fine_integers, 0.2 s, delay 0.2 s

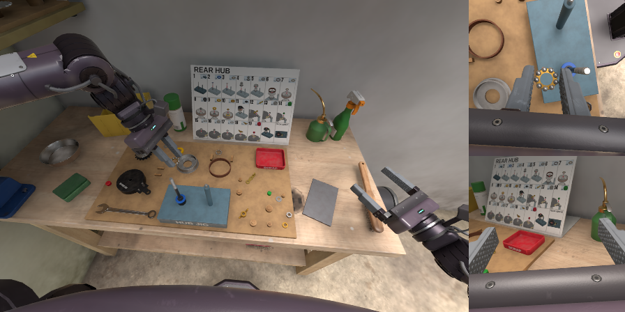R 418 -336 207, 85 52 0, 52 -85 0, 110. L 441 198 220, -11 -42 -90, -97 26 0, 27. Base. Camera 130 5 629, 63 5 -78, 8 -100 0
41757,-33608,20724,-19109,-5314,-19131,11000,44111,19847,22011,16780,-21891,3852,2736,0,0,0

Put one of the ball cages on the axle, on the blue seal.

41711,-33617,20724,-19114,-5307,-19130,11000,39102,19911,22638,15368,-22753,3482,2451,-13,-11,1
